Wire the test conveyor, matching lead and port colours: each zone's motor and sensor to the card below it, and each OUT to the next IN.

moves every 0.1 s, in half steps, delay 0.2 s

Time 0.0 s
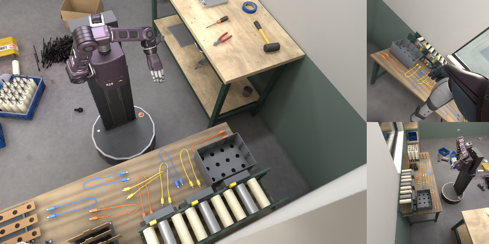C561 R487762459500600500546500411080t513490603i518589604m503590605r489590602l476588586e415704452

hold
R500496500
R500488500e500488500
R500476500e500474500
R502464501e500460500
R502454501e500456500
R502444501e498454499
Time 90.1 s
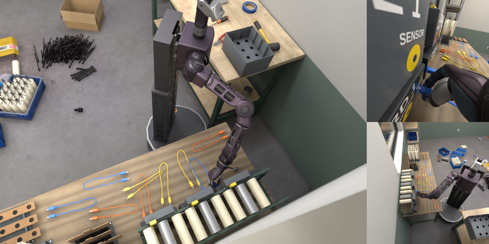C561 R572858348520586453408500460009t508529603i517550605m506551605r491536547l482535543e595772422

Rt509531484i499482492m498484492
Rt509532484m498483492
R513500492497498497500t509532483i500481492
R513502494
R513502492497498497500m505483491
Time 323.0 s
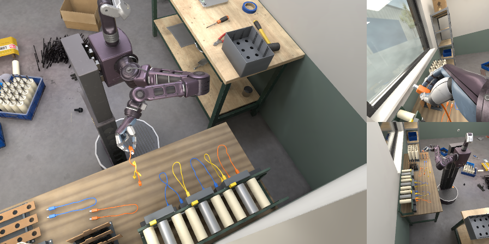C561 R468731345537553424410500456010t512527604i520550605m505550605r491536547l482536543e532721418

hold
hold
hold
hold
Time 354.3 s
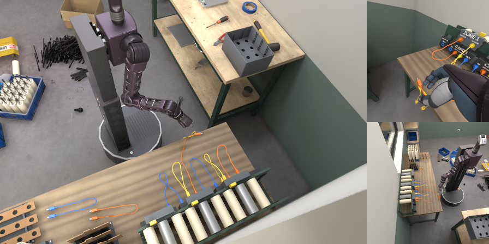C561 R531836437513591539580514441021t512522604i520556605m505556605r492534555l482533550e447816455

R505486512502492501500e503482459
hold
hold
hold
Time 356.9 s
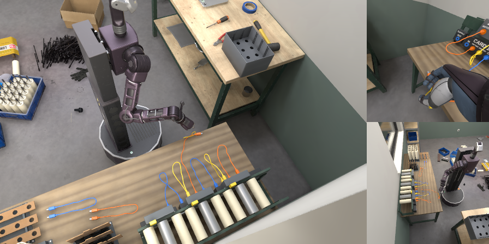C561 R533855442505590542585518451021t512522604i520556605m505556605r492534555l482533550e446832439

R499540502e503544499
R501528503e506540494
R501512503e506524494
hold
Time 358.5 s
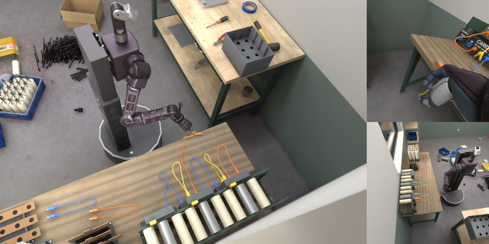C561 R533873447505598519586505449021t512522604i520556605m505556605r492534555l482533550e444843440

R491514501472474510500
R491514501472472508500
R491514503472472508500
R489514501470472507500
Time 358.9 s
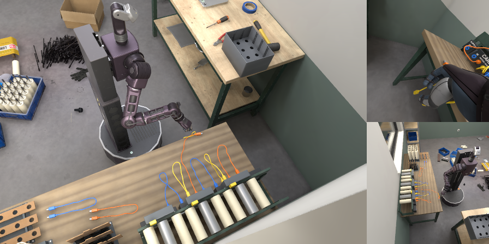C561 R530877447496600496594503467021t512522604i520556605m505556605r492534555l482533550e445840436

R489516501469472505500
R489514501470472503500
R489516503470474503500
R489516503470474501500
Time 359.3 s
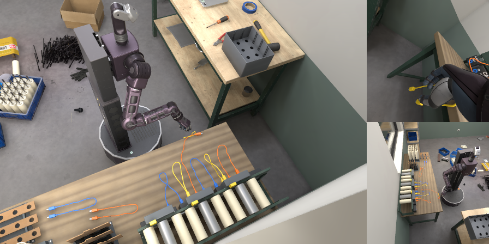C561 R529880446494597477599502484021t512522604i520556605m505556605r492534555l482533550e446839433

R489516503471474499500
R487516502472472497500
R487516500470472496500
R487516500470474495500
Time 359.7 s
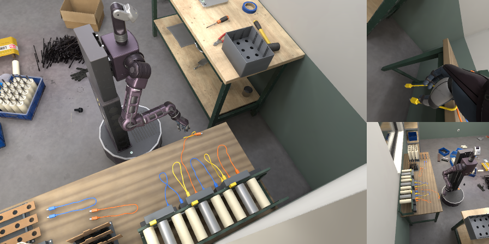C561 R526883445500590456600502502021t512522604i520556605m505556605r492534555l482533550e444837431

R485518499470474495500e487490489
R485518501471474493500e486488491
R487516500471472491500e484490493
R487516500472474489500e480490498
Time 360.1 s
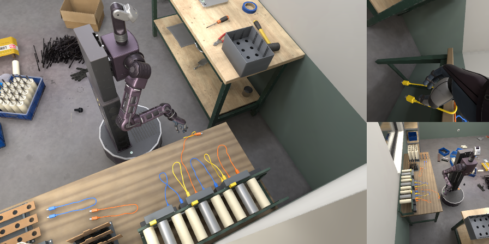C561 R524886444512579439598501521021t512522604i520556605m505556605r492534555l482533550e441835430

R486518498474476489500e482492498
R493522489478478491500
R502526480484482493500
R508526475491490495500
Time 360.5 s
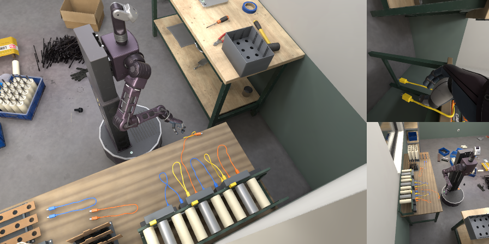C561 R522889444529564429592500539021t512522604i520556605m505556605r492534555l482533550e438833429

R511520478
R508512488
hold
hold
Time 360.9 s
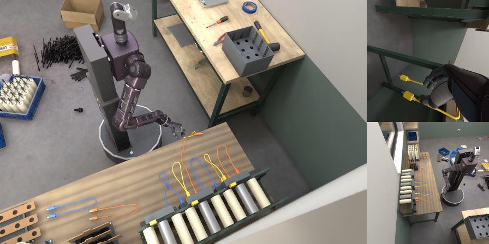C561 R523894439538557427589500546021t512522604i520556605m505556605r492534555l482533550e438833428

hold
R505506497499506497500
R508514494500514494500
R513520492499520491500
R514524490499524491500
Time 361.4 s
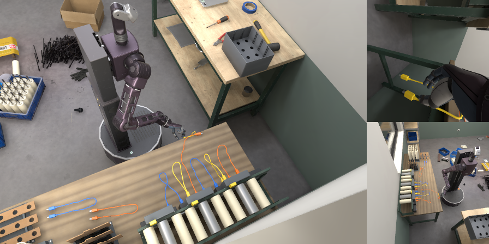C561 R524895438537556426590499544021t512522604i520556605m505556605r492534555l482533550e439835430

R516530488497528491500
R517532487497530489500
R518530483497526489500
R515524480498520493500
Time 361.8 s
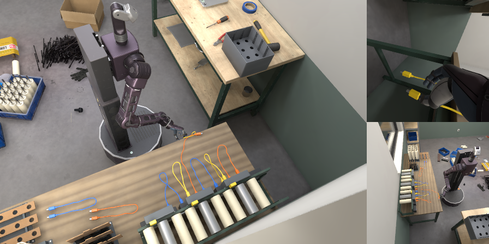C561 R526900435528554421595494530021t512522604i520556605m505556605r492534555l482533550e441840437

R510516476499512496500
R506510475
R504506480
R504504489
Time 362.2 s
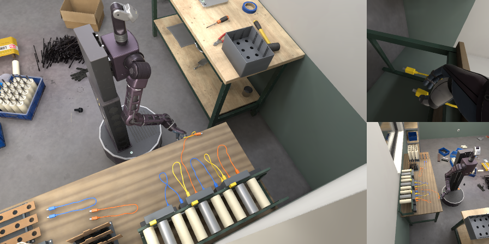C561 R529905431519551416598489515021t512522604i520556605m505556605r492534555l482533550e446845444

R502502494
hold
hold
hold
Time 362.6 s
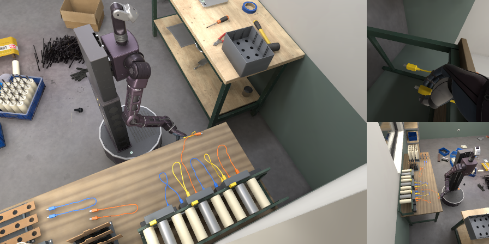C561 R530906427519551416598488515021t512522604i520556605m505556605r492534555l482533550e447844442

Rt500505500i500496500m500496500
hold
Ri500496500m500496500
Rt500504500i500496500m500496500
Rt500499500i500501500m500496500
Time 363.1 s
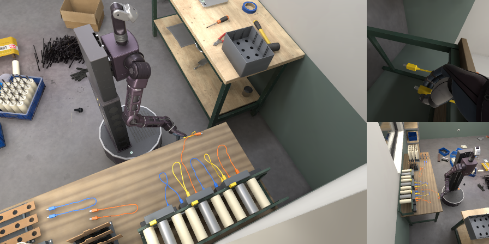C561 R530906427519551416598488515015t513525604i520554605m505554605r492534555l482533550e447844442

Ri500501500m500498500
Rt501509498i500497499m500498499l500500499
Rt502518494i499492498m500495497r500500498l500500498
Rt502523492i499489497m500492496l501500498
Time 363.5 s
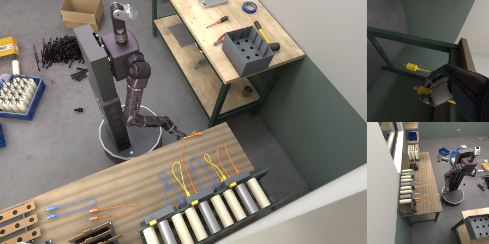C561 R530906427519551416598488515014t512525605i520553605m505551605r492534555l482533550e447844442

Rt502520492m499491496r500500498l501500498
Rt502520492m499490495r500500498l501500498
Ri498490496r500500498
Rr500500498l500500498
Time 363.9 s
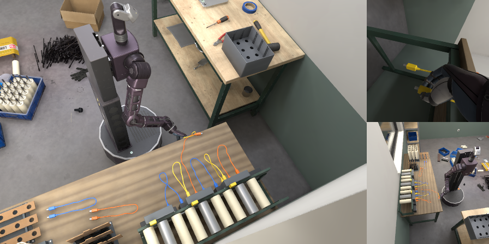C561 R530906427519551416598488515010t513529604i520551605m506551605r492534553l482533548e447844442

hold
Rm499491496r500500498l500500498
hold
hold
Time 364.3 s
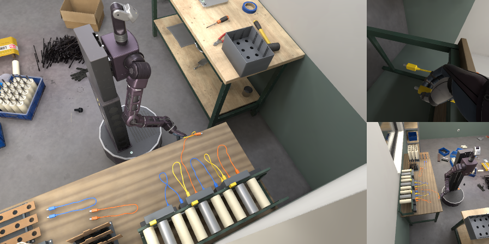C561 R530906427519551416598488515010t512528604i520551605m505551605r492534551l482533545e447844442

R496492505503496503500r500501498l500501499
R494482513507492504500
R488474517511488506500
R486466523515484507500
R482458528520480511500r500501499l500501499
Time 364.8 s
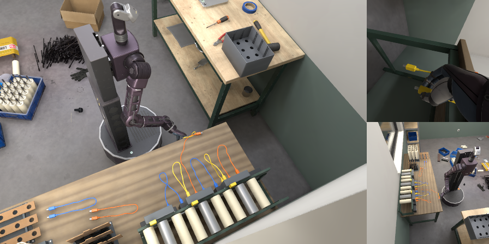C561 R529904428520554418598490517010t512528604i520551605m505551605r492534548l482534544e445843441

R481450532523478512500e477452436
R488444532528484511500
R496444530534492513500
R507448525534504511500
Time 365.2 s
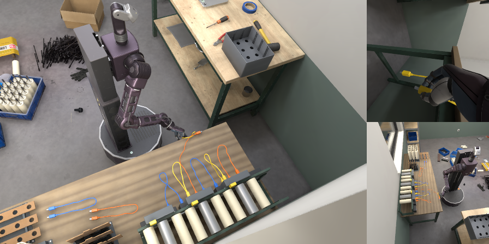C561 R525895435527567431595493530010t512528604i520551605m504551605r492535547l482535543e439833428

R512454521533510509500
R515456520534514507500
R517456520534514505500
R517456518534514505500
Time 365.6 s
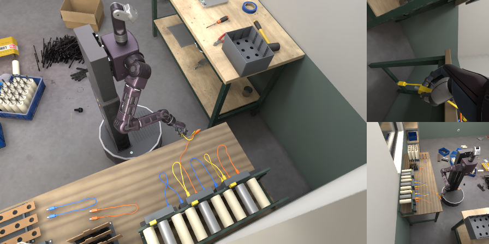C561 R526886440521582447596493527010t512528604i520551605m504551605r492535547l482535543e441829422

R515456518533514502500
R513456517533514502500
R515458513534514500500e513484481
R515458505532516500500
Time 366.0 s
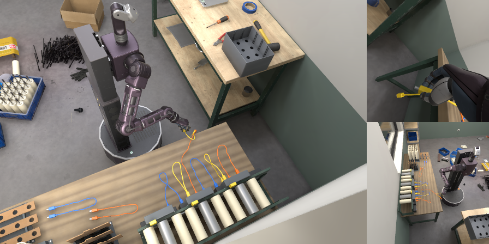C561 R529878444514593467598490516010t512528604i520551605m504551605r492535547l482535543e444826418

R515460494530516499500
R514460483530518499500
R514462477528520497500
R514464475527522496500
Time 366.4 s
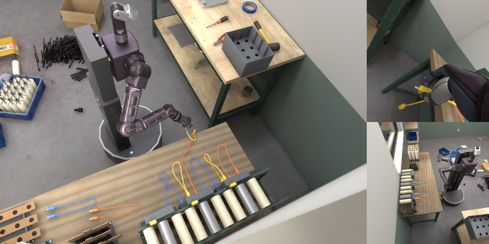C561 R532869445512598487599488502010t512528604i520551605m504551605r492535547l482535543e446823415

R514464475527522496500
R512464475525520493500
R513464473526520492500
R513464473526520492500
